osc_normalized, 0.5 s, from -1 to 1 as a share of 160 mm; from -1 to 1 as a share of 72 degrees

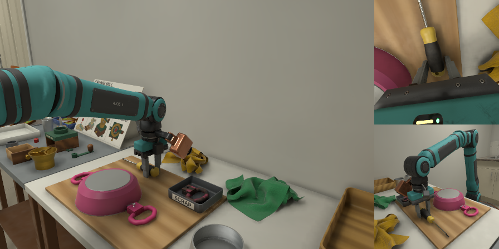R 699 318 26, 0 0 -100, 98 19 0, 41. Camera 308 -393 440, 58 76 -29, 80 -60 2

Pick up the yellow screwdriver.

[-0.002, 0.002, -0.002, -0.001, 0.001, 0.000, 0.40]
